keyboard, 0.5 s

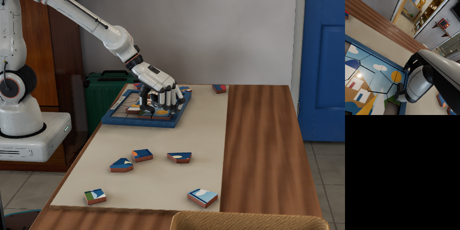R -57 653 1654, 0 100 0, 95 0 -30, 30, tips 23 31 157, 23 102 159, 9 62 105, -14 57 94, -30 55 85. Base. Camera 697, -1 37 93, 100 3 0

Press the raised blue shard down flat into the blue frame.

> r5 w1 z2
